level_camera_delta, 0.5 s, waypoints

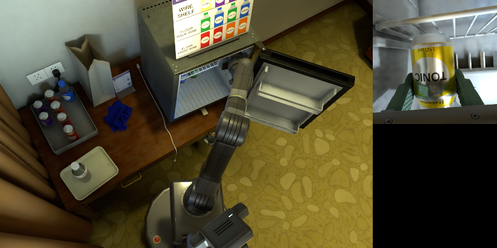R 279 1216 895, -30 29 91, -95 0 -32, 52. Base. Camera 2343, 8 92 38, 100 -9 0

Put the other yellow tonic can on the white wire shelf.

R495509516500500500494
